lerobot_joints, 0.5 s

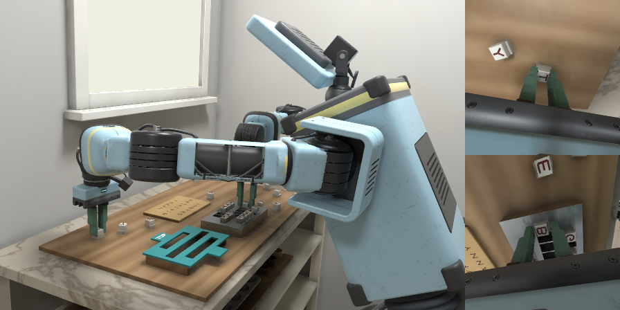R joints 119 21 -93 118 89 -87 2, 384 -38 52, 0 -1 -100, -100 -8 0, 27. L joints 123 44 -104 74 96 -81 26, 608 343 37, 0 -1 -100, 5 100 -1, 17. Torso joints 385. Base. Camera -176 1075 471, 47 -85 -21, -87 -49 5
{"right_j1.pos": 119.1, "right_j2.pos": 21.4, "right_j3.pos": -93.4, "right_j4.pos": 117.6, "right_j5.pos": 89.2, "right_j6.pos": -87.2, "right_j7.pos": 1.8, "right_grip.pos": 25, "left_j1.pos": 123.3, "left_j2.pos": 44.2, "left_j3.pos": -103.8, "left_j4.pos": 73.6, "left_j5.pos": 96.5, "left_j6.pos": -80.7, "left_j7.pos": 25.6, "left_grip.pos": 15, "t1.pos": 385.3, "forward.pos": 0.0, "left.pos": 0.0, "turn_left.pos": 0.0}

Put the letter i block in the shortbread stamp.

{"right_j1.pos": 120.7, "right_j2.pos": 21.8, "right_j3.pos": -91.5, "right_j4.pos": 117.5, "right_j5.pos": 91.7, "right_j6.pos": -88.7, "right_j7.pos": 1.8, "right_grip.pos": 25, "left_j1.pos": 125.3, "left_j2.pos": 44.6, "left_j3.pos": -102.6, "left_j4.pos": 74.8, "left_j5.pos": 96.9, "left_j6.pos": -83.5, "left_j7.pos": 25.4, "left_grip.pos": 11, "t1.pos": 385.4, "forward.pos": 0.0, "left.pos": 0.0, "turn_left.pos": 0.0}
